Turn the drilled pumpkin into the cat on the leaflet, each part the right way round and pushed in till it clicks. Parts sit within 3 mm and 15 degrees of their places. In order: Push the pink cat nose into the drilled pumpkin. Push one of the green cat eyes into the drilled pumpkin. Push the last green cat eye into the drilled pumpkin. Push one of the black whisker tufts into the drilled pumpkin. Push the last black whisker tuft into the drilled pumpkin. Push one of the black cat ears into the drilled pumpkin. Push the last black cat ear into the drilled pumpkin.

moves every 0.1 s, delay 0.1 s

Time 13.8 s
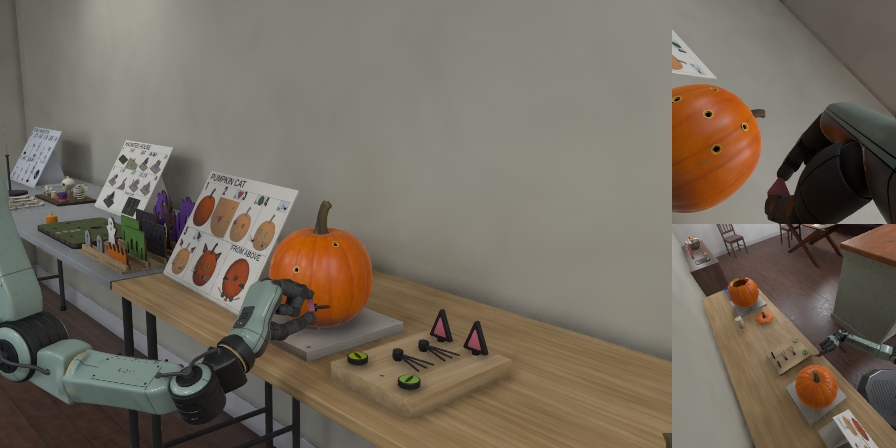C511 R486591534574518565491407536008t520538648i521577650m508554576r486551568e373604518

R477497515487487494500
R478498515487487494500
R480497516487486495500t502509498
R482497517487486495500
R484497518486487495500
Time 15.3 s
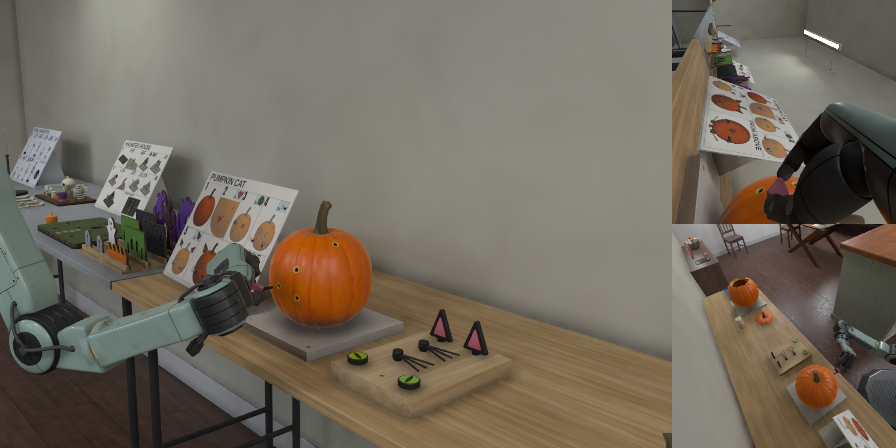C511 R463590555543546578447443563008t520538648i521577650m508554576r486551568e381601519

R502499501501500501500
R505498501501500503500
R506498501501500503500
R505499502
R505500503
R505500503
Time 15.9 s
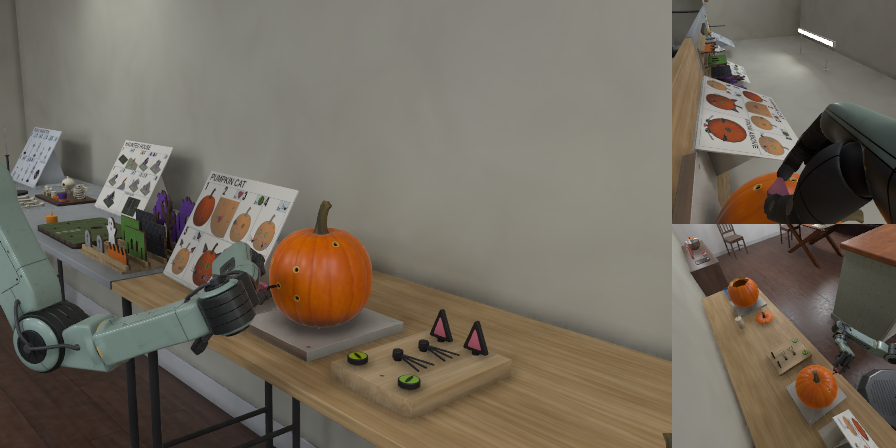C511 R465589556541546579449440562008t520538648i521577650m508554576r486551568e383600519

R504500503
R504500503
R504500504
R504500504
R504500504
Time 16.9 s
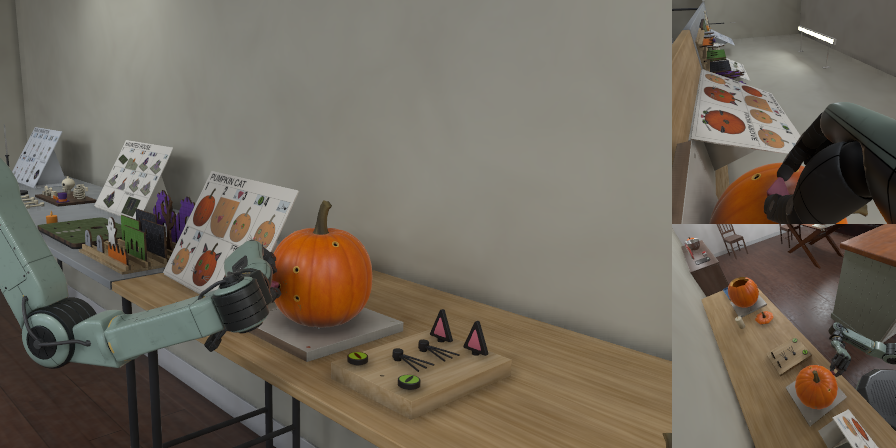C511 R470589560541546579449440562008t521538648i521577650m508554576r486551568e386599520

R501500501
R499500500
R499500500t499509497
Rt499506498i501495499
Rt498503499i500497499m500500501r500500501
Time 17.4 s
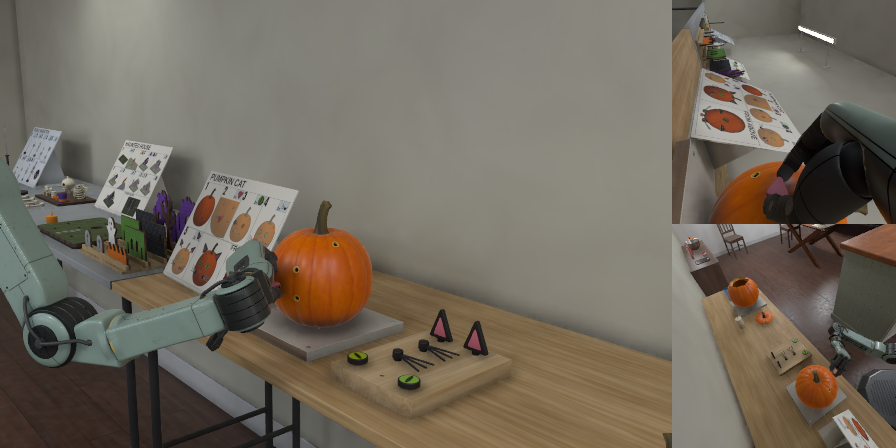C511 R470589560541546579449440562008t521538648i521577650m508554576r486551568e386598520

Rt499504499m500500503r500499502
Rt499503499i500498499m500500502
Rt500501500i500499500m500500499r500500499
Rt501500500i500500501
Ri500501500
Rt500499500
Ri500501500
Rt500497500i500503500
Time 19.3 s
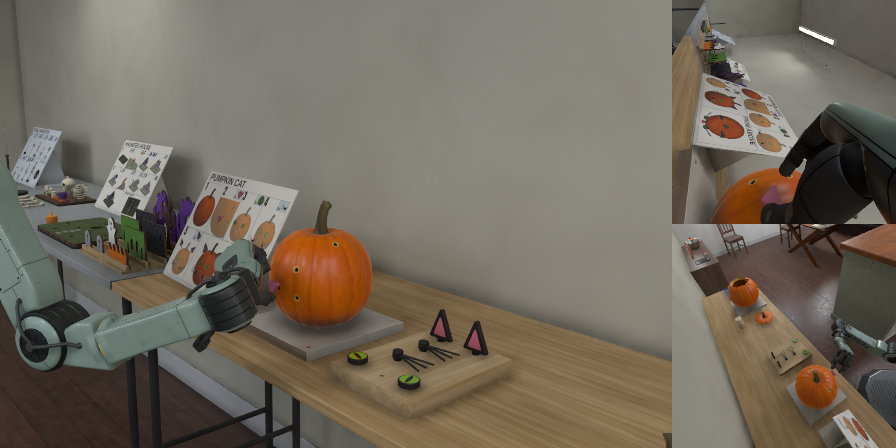C511 R466588553543547577450442564021t520529649i520585650m508552588r486548579e384599517

R519506468488511495500
R523507469487512496500
R525508470486512496500
R526508472486512496500
R528508474486512496500
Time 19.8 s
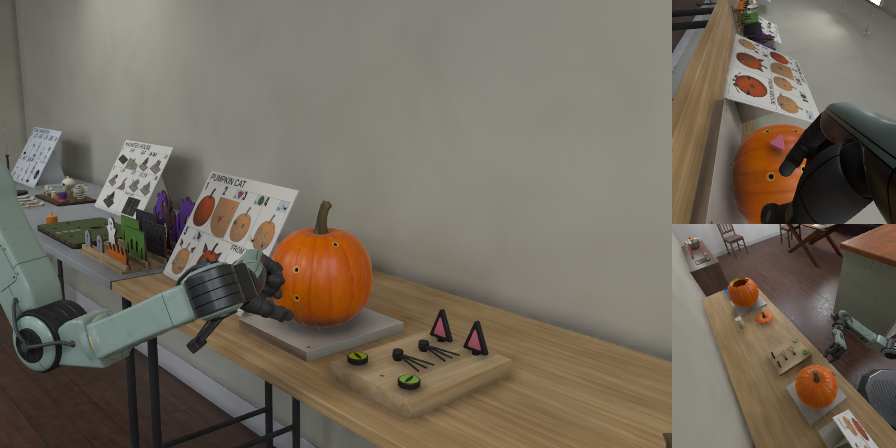C511 R478591536560558555460462583020t520529649i520585650m508552589r486548580e386597512

R529508476485512496500
R529509477485513496500
R528509479486513496500
R525508482487512496500
R520506485489510497500
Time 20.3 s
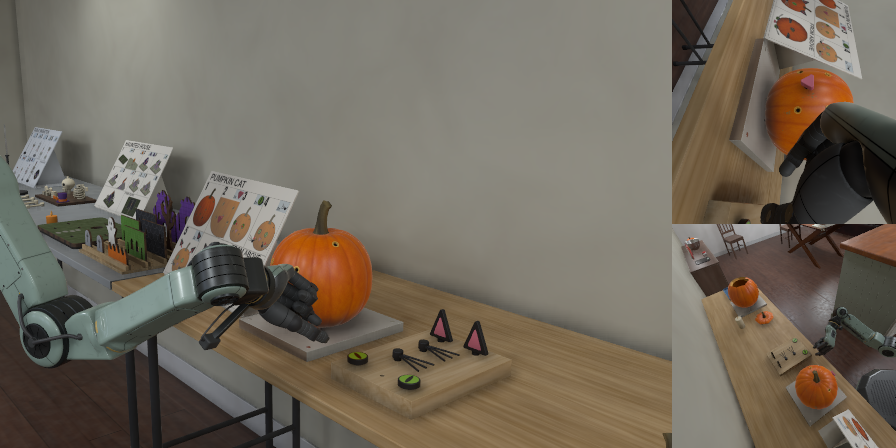C511 R494597521574563524479488597021t520529649i520585650m508552589r486548580e390594510

R513504489492508498500
R506502495
R502501499499502499500
hold
hold
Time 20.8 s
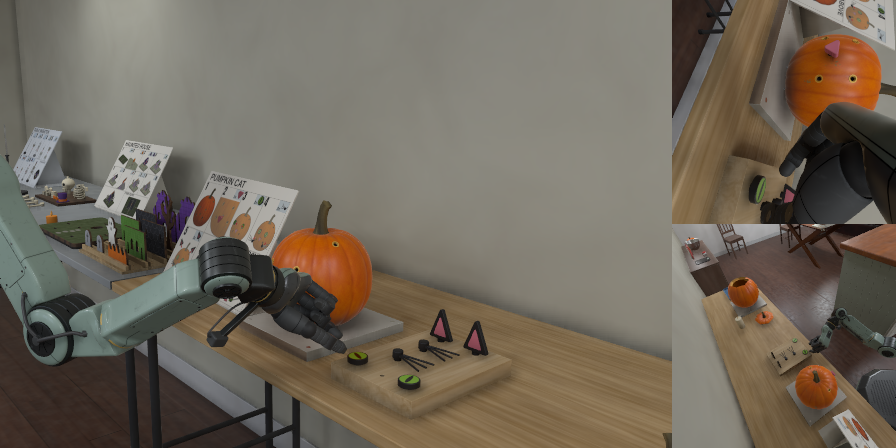C511 R501599515578562508490500600021t520529649i520585650m508552589r486548580e390594511

hold
hold
R505506506t500496500i500503500
R511512510t500494500i500505500
R514515509
R513514506
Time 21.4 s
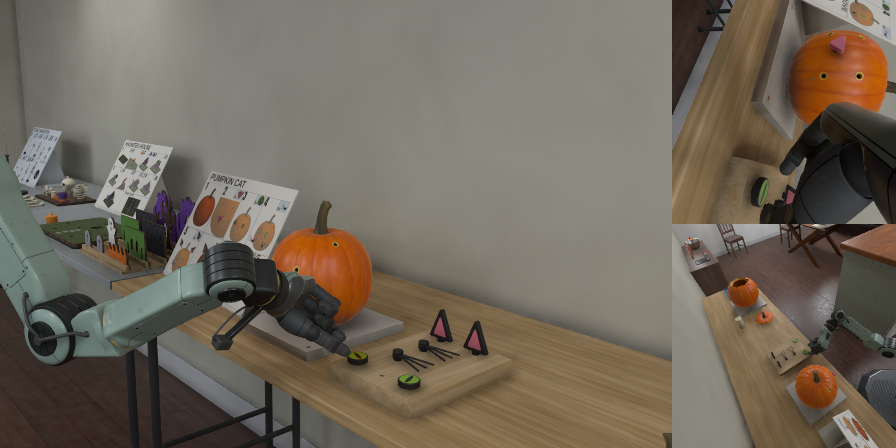C511 R503601518578562508490500600025t520525649i520587650m508553590r486548580e391594513

R511513503
R509510501
R505505500
R502501500
R500500500
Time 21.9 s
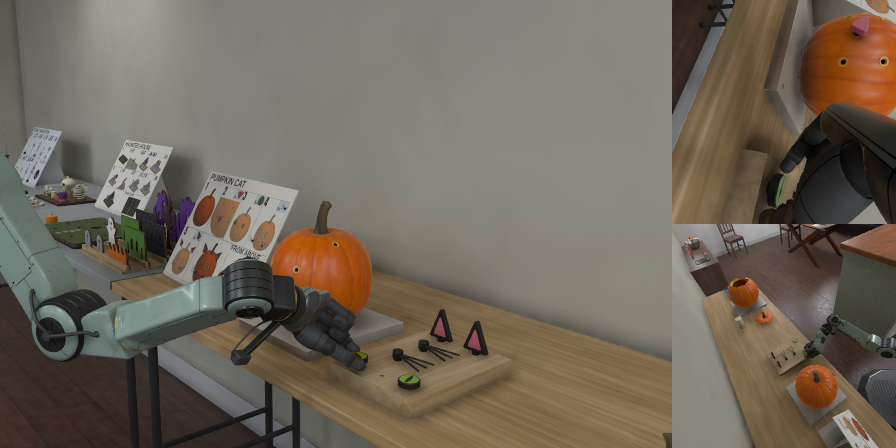C511 R509607520578562508490500600029t520523649i520589650m508553590r486548580e393593513

hold
Rt500503500i500499500
Rt500507500i500495500
hold
Ri500495500
Rt499504500i500495500
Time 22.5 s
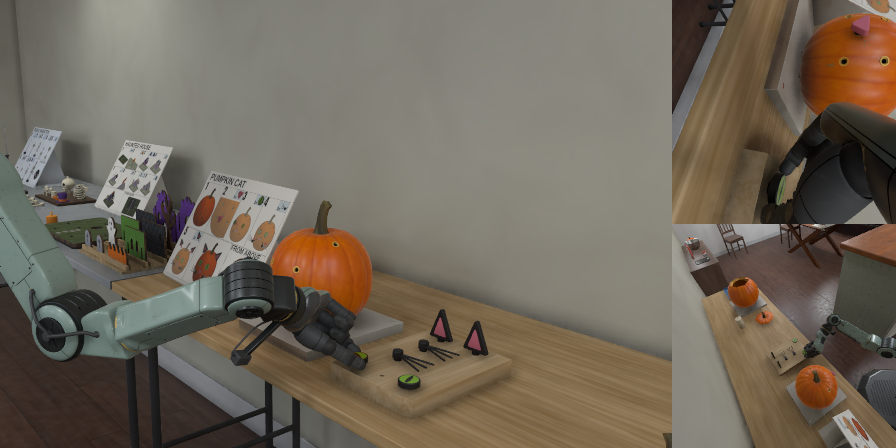C511 R509607520578562508490500600021t520529649i520585650m508552590r486548580e393593513

Ri500495500
Rt499500500i500499500
Rt501504499i501495499m500500499r500500499
Rt501510498i501490498m500500496r500500496
Rt502514497i502486497
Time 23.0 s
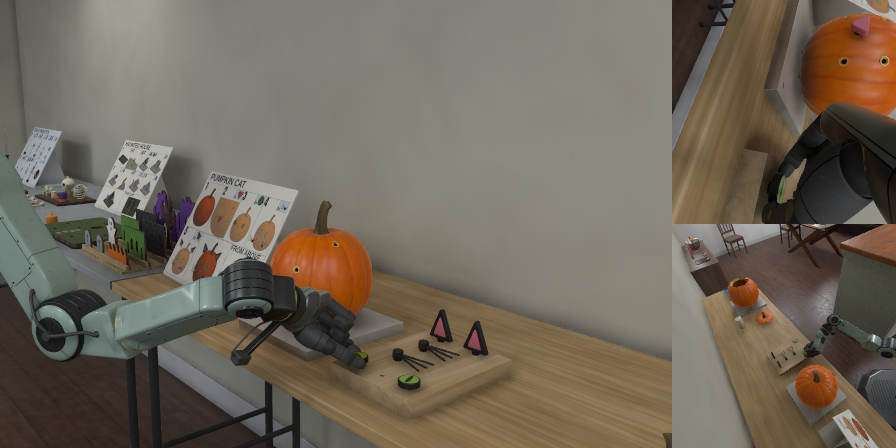C511 R509607520578562508490500600017t519531649i520582650m508553589r486548579e393593513

R500499500m500500496r500500496
R500495500t502515497i502486497m500500496r500500497
R500491500m500500496r500500497
R500485500m500500496r500501497
R500480500m500500496r500501497
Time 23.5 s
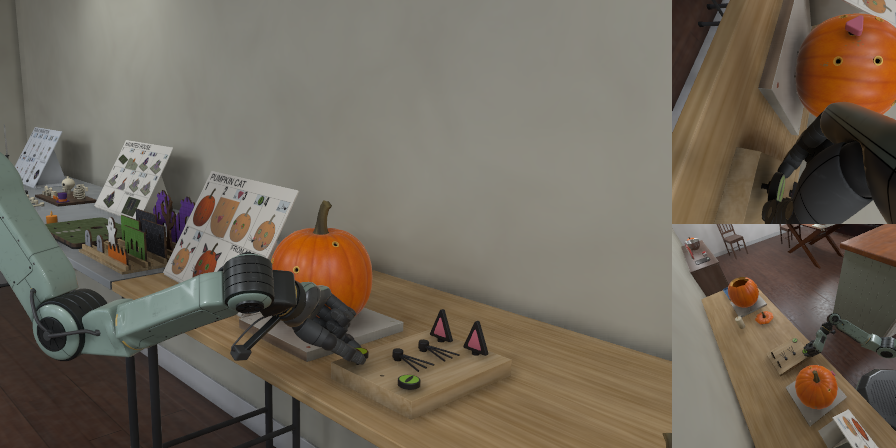C511 R509605520578562507490500600016t520532649i521581650m508553582r486548573e394593513

R499478501503501498500
R498480503506503495500m500500497r500501497
R496484506508506492500
R495487509511508490500m500501498r500501498
R495489511512508488500
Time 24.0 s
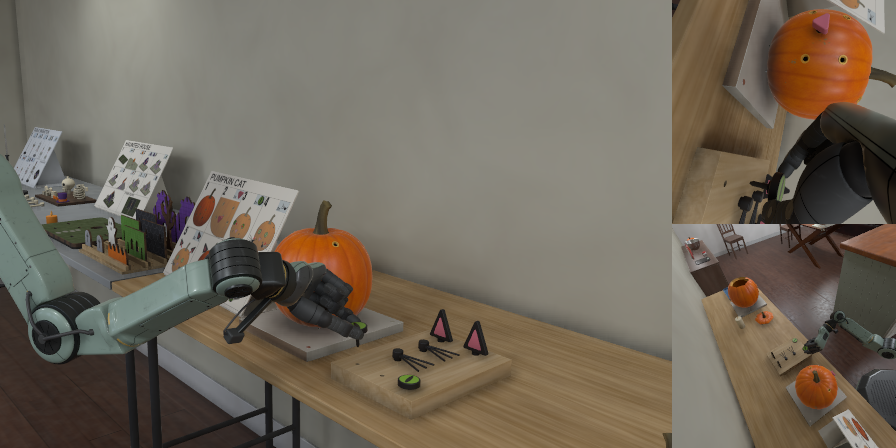C511 R508594522584554508497491600016t520532649i521581650m508553577r486550569e391594514

R494490511512508488500m500501499r500501499
R493490512512509488500
R493489512511510488500
R492490513511510489500
R491490513511510489500
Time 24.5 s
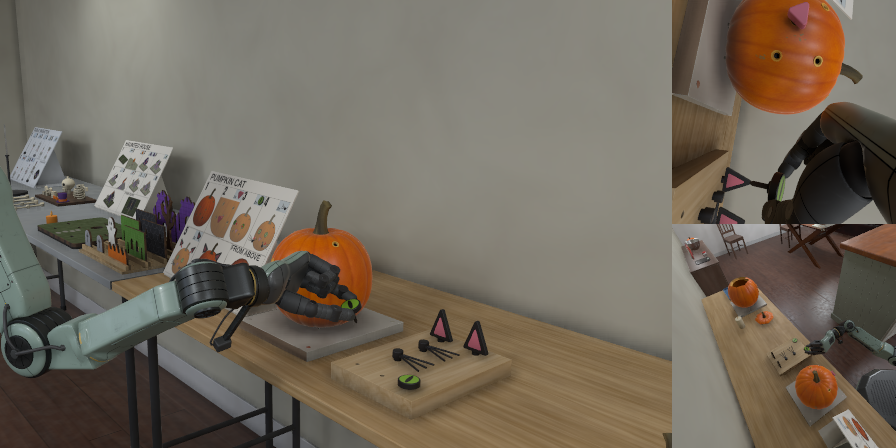C511 R505587527594535502509469595016t520532649i521581650m508554576r486551568e376603520

R490490512511511489500
R488490513511511490500
R486490513511512490500
R485490513511513491500
R483491514511513491500
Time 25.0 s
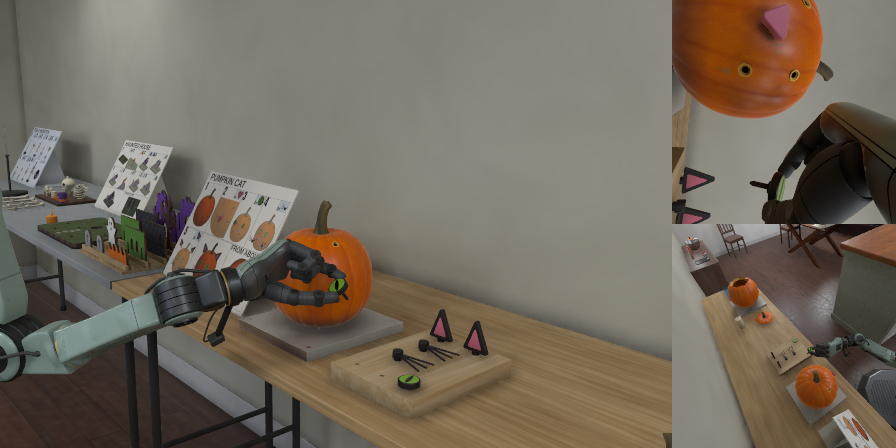C511 R499581533597519487521447582016t520532649i521581650m508554576r486551568e360609529

R481492514510513491500
R479493515509513492500
R478492516509513493500
R479493515508511494500
R482493513506509494500
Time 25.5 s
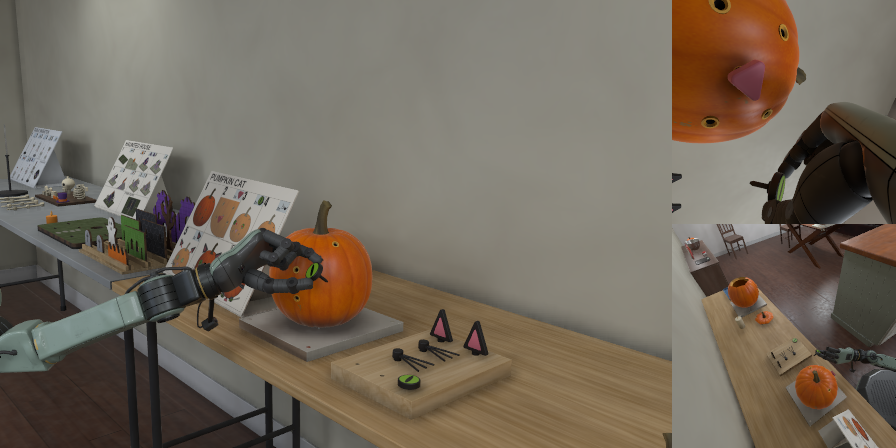C511 R487576540594510467530429564016t520532649i521581650m508554576r486551568e343612534

R485493512505508496500
R484493513505508496500
R479493518507509495500
R473491523509510494500
R471493526511510494500
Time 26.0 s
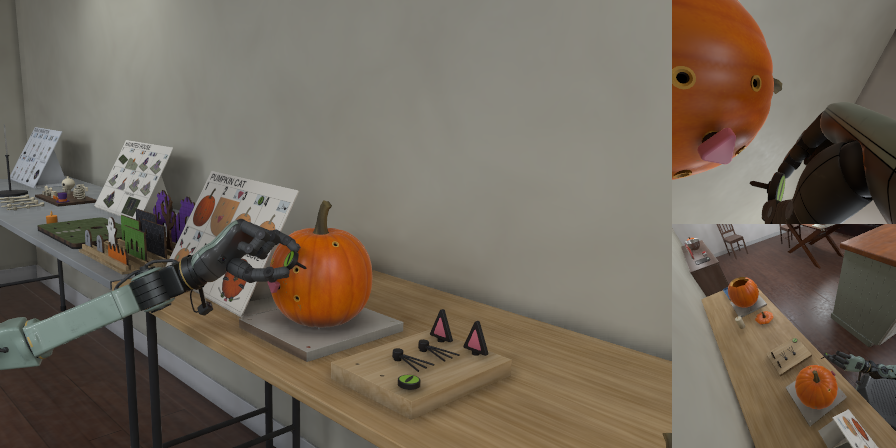C511 R476572547588507453533419549016t520532649i521581650m508554576r486551568e335612533

R472495527512510495500
R475497528514509496500
R478501530516508497500
R482506530516507500500
R487508528516506502500
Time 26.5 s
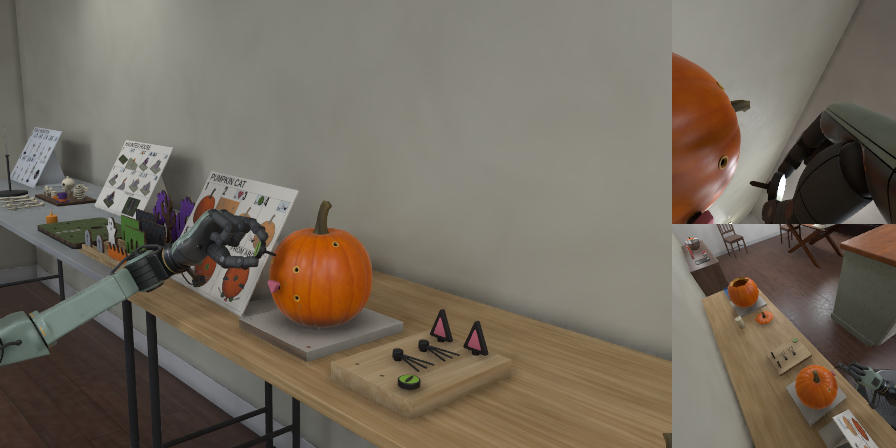C511 R461572562580516442533408520016t520532649i521581650m508554576r486551568e337612534

R492509522514505502500
R496508516510503502500
R498505509506501502500
R500501504
hold
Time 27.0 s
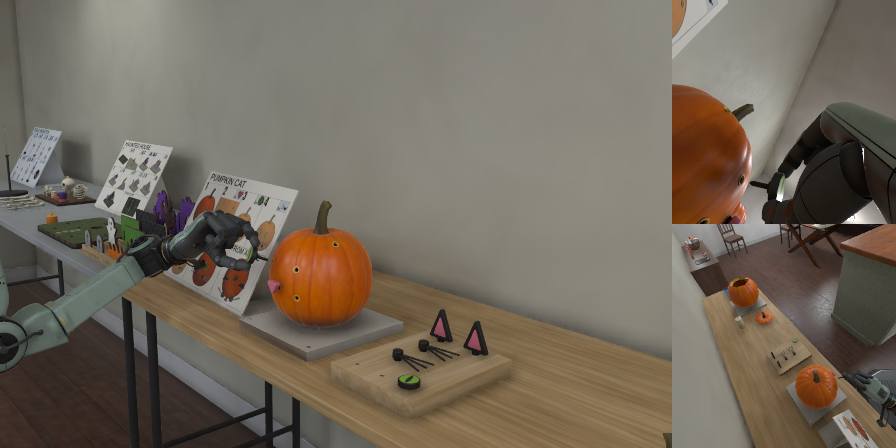C511 R457576571575530442537407500016t520532649i521581650m508554576r486551568e344611540

hold
hold
R501500500500501500500
R503501501500501499500
R505502502
R506503502
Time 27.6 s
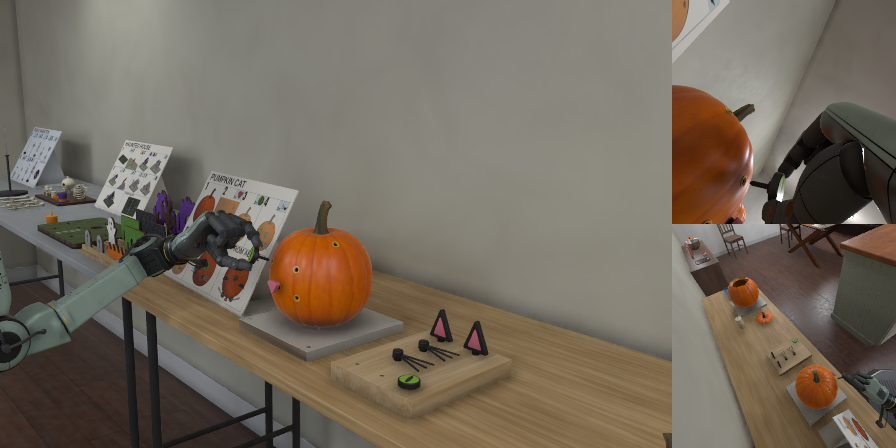C511 R459577571575530441537407500016t520532649i521581650m508554576r486551568e345611542

R505502501
R505502501
R505502501
R505502502
R505502502
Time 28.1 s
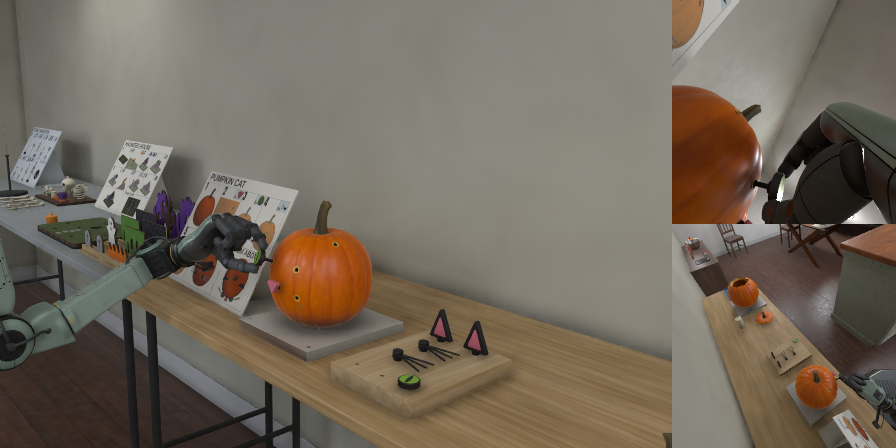C511 R461578572575530441537407500016t520532649i521581650m508554576r486551568e347611543

R505502501
R505502501
R505502501
R505501502
R505501502
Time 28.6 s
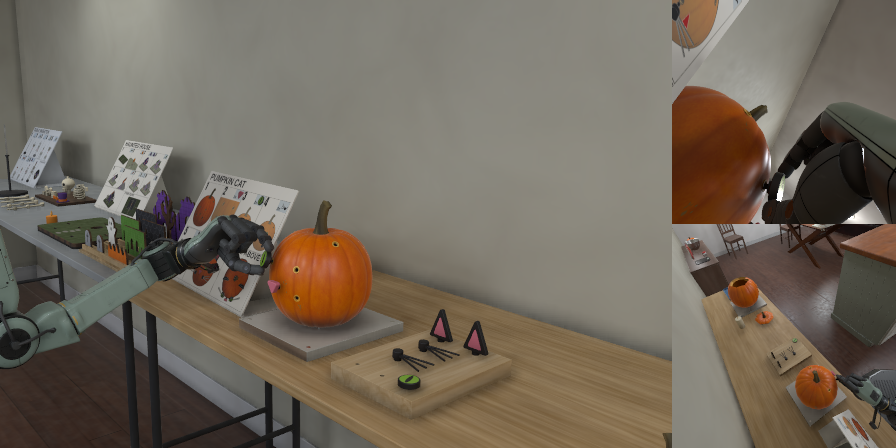C511 R464579573575530441537407500016t520532649i521581650m508554576r486551568e348611544

R505502501
hold
R501500499501500500500
R500499499
R500500499500500500500
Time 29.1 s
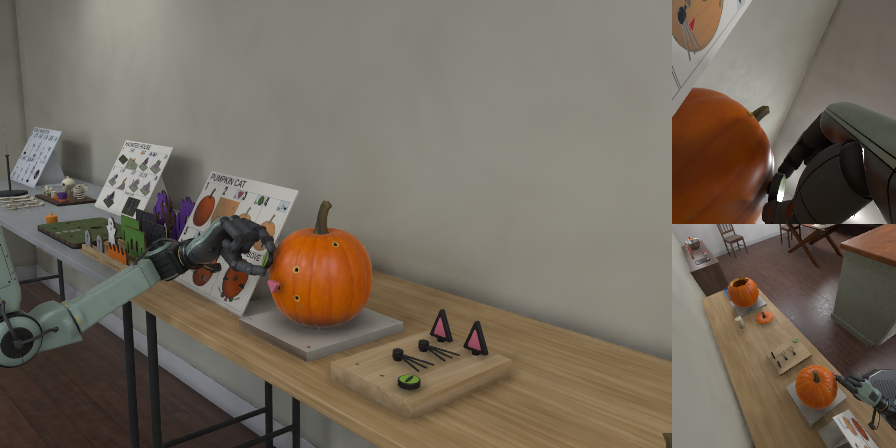C511 R465579574575530441537407499017t520531649i520581650m508554576r486551568e349611545

R500500499
hold
Rt502514497i501487497
Rt501507499i501494499
Rt499500500i501500500
Rt500499500i500501500
hold
Rt500499500i499501500
Ri500501500
Rt500495500i500505500m500500501r500499501
Rt500492499i500507499m500499506r500498506
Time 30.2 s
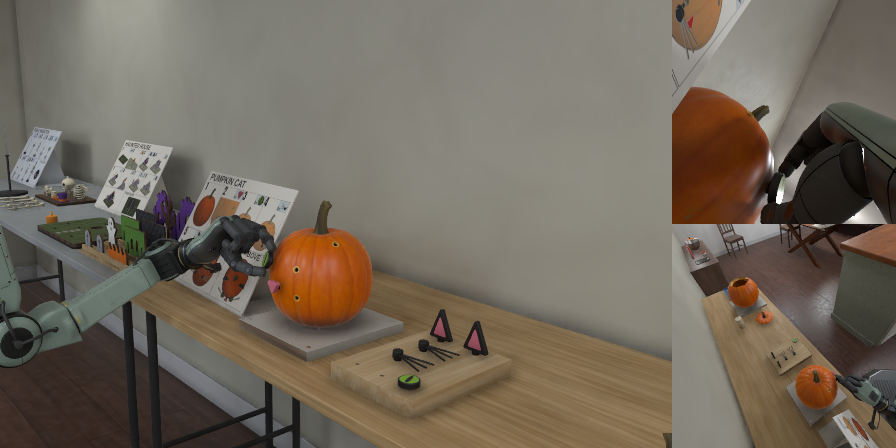C511 R465579573575530441537407499021t520529649i520583650m508554576r486551568e349611545

Rt500494499i500505499m500500507r500497508
Rt500498500m500500507r500498507
Rm500500507r500500506
Rt500501500i499500500m500499506
R498499500
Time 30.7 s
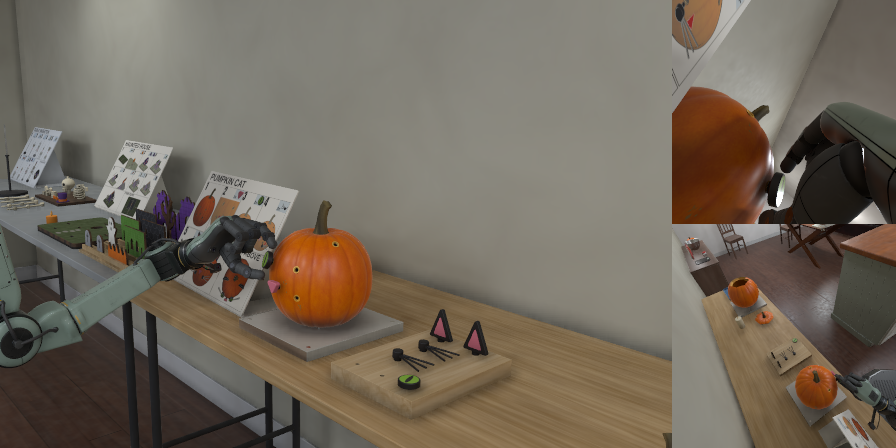C511 R465579573575530441537407499030t520522649i520589649m508553585r486548577e349611545

R494498501
R489496503m500500501
R485494504
R486492498500501502500
R490491491501503506500
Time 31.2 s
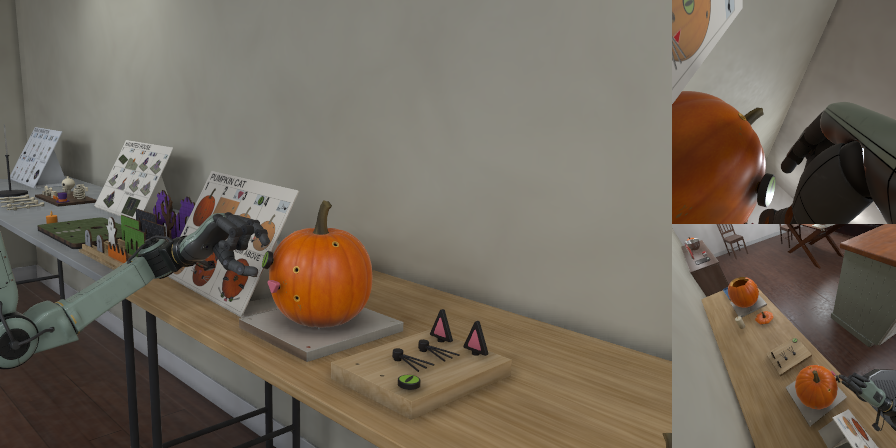C511 R461578574575530441537407499029t520523649i519590649m508552589r486549579e347611544

R501492481501504510500
R513495472501503514500
R522498467500502517500
R527500467500501518500
R530502467499499518500
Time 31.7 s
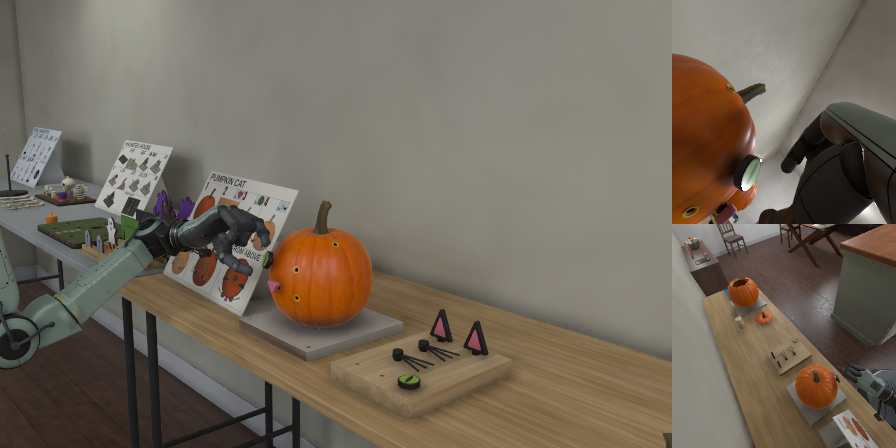C511 R463575563564545438556417496029t520523649i519590649m508552589r486549579e349611544

R531503466498497517500
R532503466498495516500
R533503466497493516500
R534505465496491515500
R535506465495490514500
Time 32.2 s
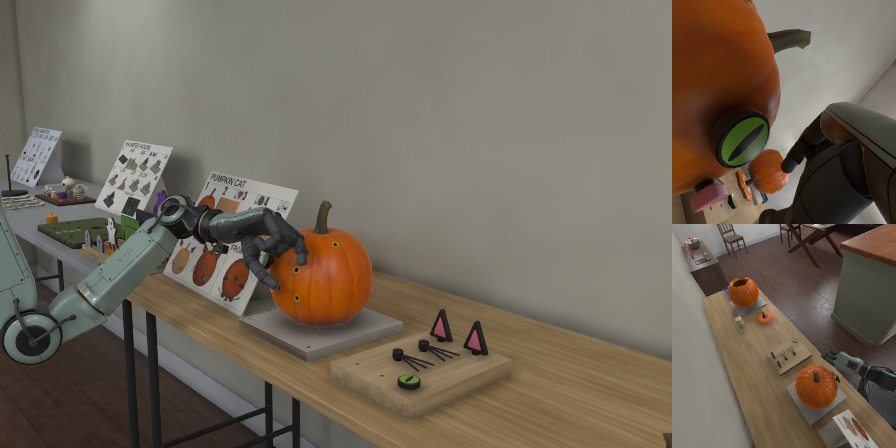C511 R480578545550561439579439504029t520523649i519590649m508552589r486549579e362608545

R535508465495489513500
R535510464495489513500
R535512463495489512500
R536515464495489512500
R535517464494489513500
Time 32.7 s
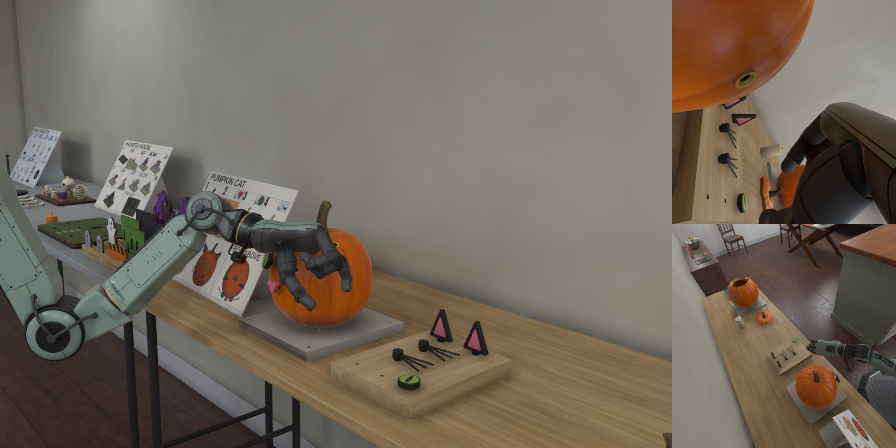C511 R499583526545567441589463526029t520523649i519590649m508552589r486549579e378604539

R534519465495489514500
R532520467495490514500
R530519470495491513500
R525516476496492512500
R518511482498494509500
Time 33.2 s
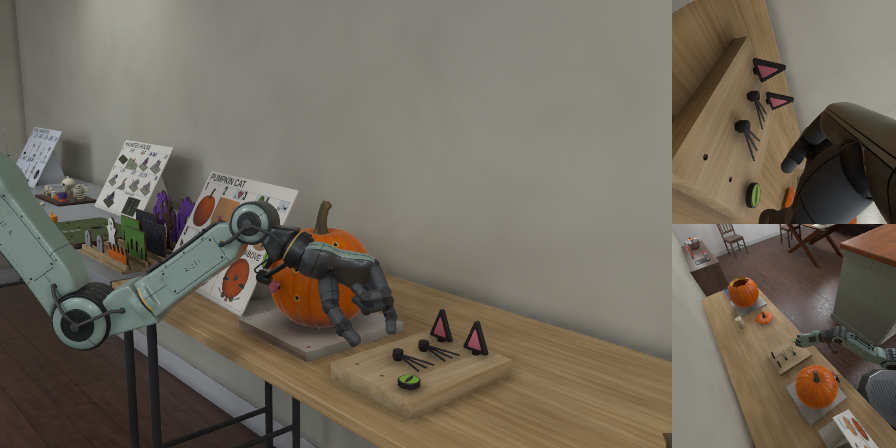C511 R517594508538571441589491545029t520523649i519590649m508552589r486549579e395594530

R511506489499496505500
hold
hold
R501502500500500500500
R507509498
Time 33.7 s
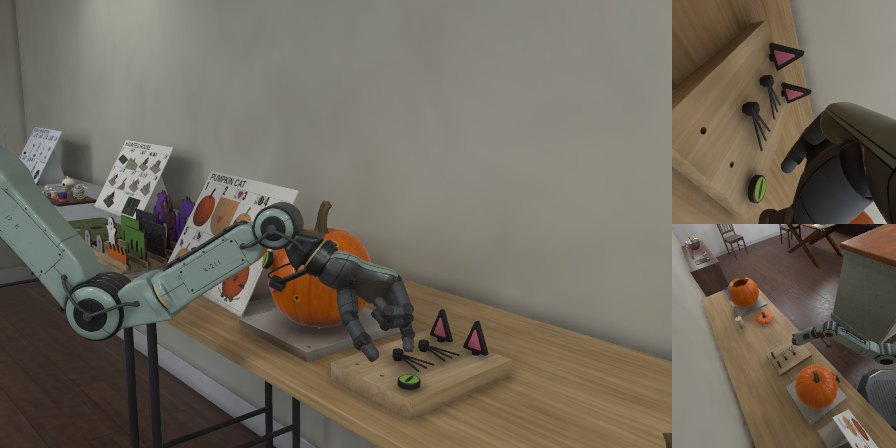C511 R522597503535573441586500551029t520523649i519590649m508552589r486549579e402589527

R513515496
R513517493
R510517492
R507515492
R504511493
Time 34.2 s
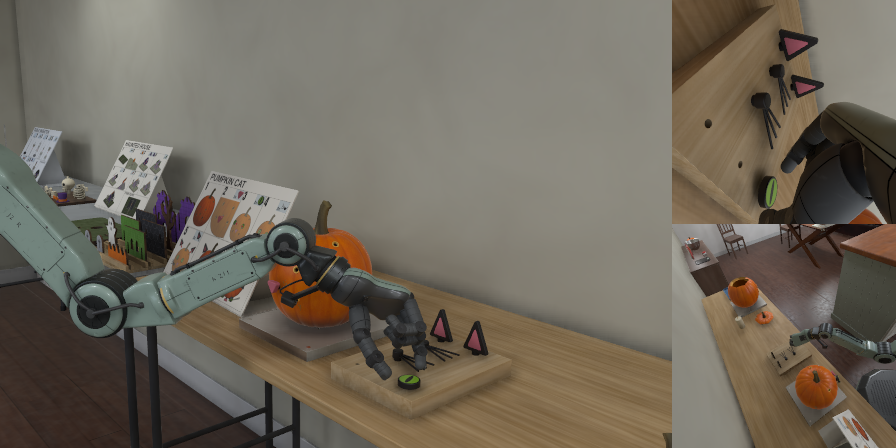C511 R528604500534573441586500551029t520523649i519590649m508552589r486549579e404587525

R502506496
R501502499500500500500
R500500500
hold
Rt500501500
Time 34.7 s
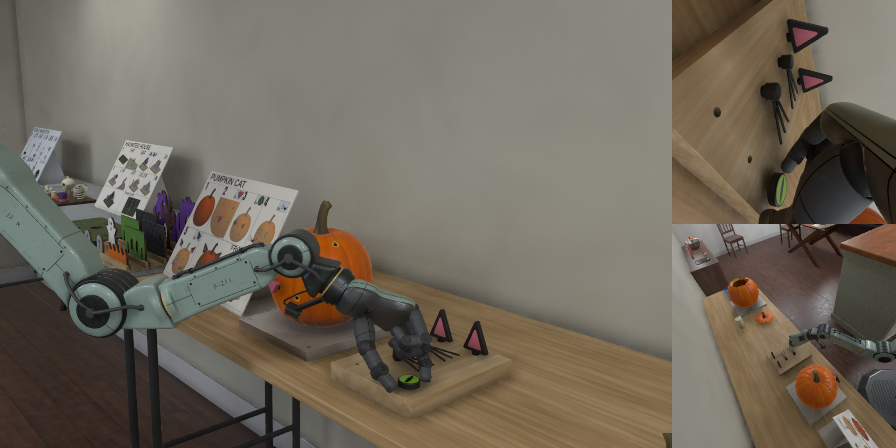C511 R529607498534573441586500551029t520523649i519590649m508552589r486549579e404587525

Rt500505500i500496500
hold
Rt499504500
Rt499504500i500497500
Rt500504500i500497500
Rt500504500i500497500
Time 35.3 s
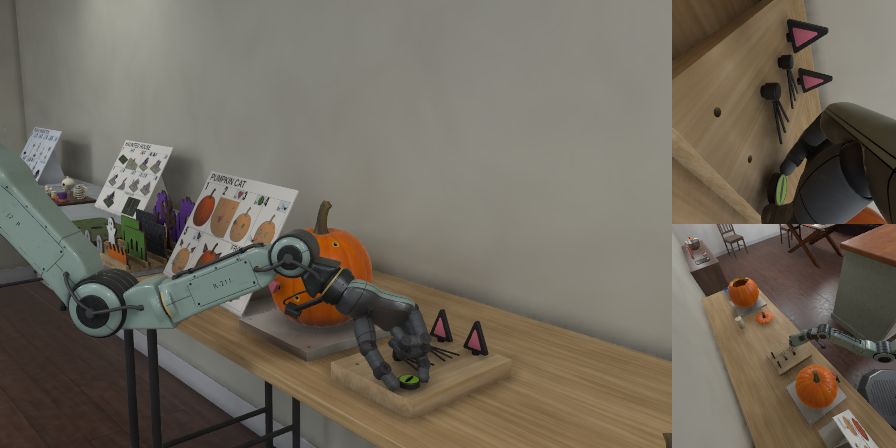C511 R529607498534573441586500551020t519529649i520585650m508552589r486549579e404587525

Rt500504500i500497500
Rt500499500i500501500
R500496500t501504499i501496499m500500499
R500491500t501510497i501490498m500500496r500500496
R500484500t501514497i501487498
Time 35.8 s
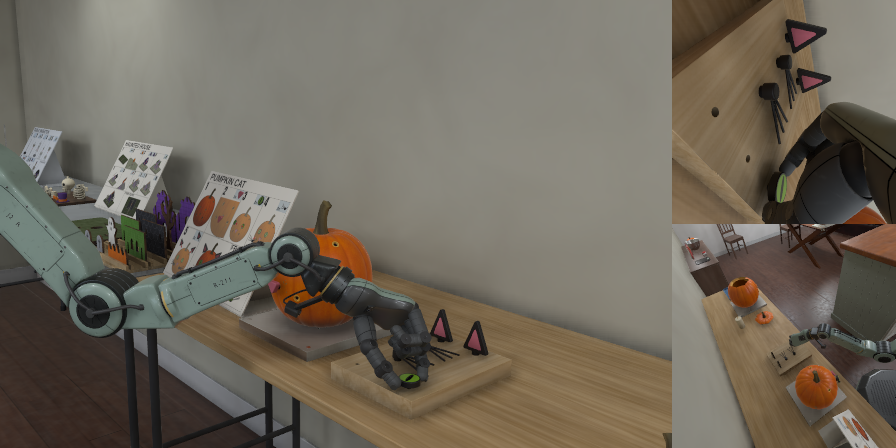C511 R529606498534573441586500551017t519532649i520584649m508552589r486549579e404587525

R499480501m500500496
R495481504504500498500i502487497m500500496r500500497
R489485508508501496500m500500496r500500497
R483487511511502494500m500500496r500501497
R479488516514502493500t501513497m500500496r500501497
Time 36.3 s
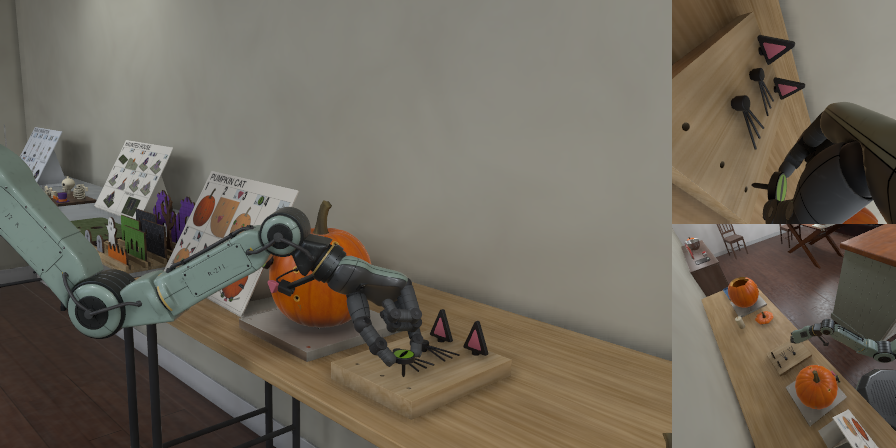C511 R526597501537576447586492550015t519533649i520582650m508553582r486549573e403587524

R476489519516502493500
R475489521516503492500m500501497r500501497
R474489522516503492500
R472489523515502492500
R471489524515502492500m500501499r500501498
